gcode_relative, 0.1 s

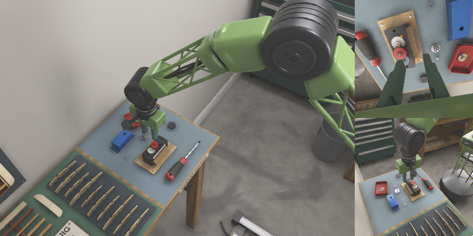R 937 -26 957, 0 -1 -100, 97 -23 0, 33. Base. Camera 599 541 1886, 24 -57 -79, -93 -37 -1

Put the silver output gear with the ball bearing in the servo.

G91 G1 X10.8 Y-8.2 Z-9.4
